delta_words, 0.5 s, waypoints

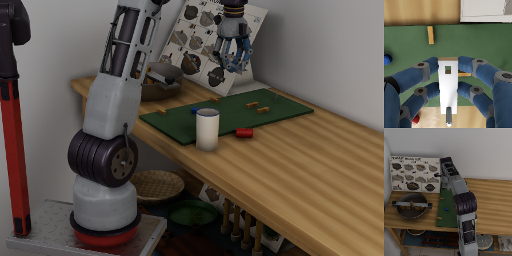R 130 528 1757, 2 100 1, 82 -2 57, 17, tips 18 -16 145, 18 17 145, -18 17 145, -18 -16 145. Camera 656, 1 38 92, 100 -2 0

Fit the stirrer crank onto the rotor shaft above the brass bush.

R left 114 up 41 away 53 tipaway 0 close 15t500525487i500462477m500462477r500538477
